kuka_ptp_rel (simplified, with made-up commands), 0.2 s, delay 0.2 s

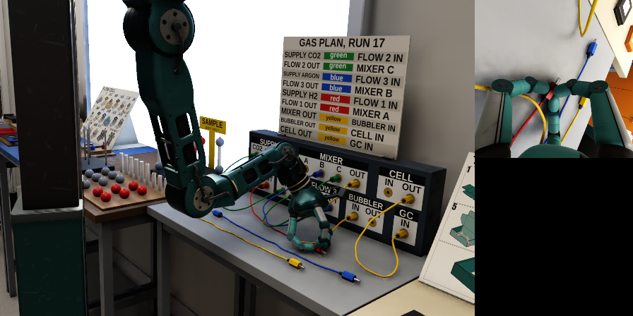R joints -22 7 101 -24 -81 157, 456 11 12, 1 -62 -79, -86 -41 31, 11, tips 0 -17 137, 8 4 134, -13 8 137. Torso joints 725. Base. Camera -50 -882 456, 31 93 -22, 95 -31 3

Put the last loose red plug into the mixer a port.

PTP_REL {A1 -0.01, A2 0.16, A3 0.52, A4 0.03, A5 -0.63, A6 -0.28}
GRIP(0.0)
SET_middle({middle_x 0.9, middle_y -1.0, middle_z 0.1})
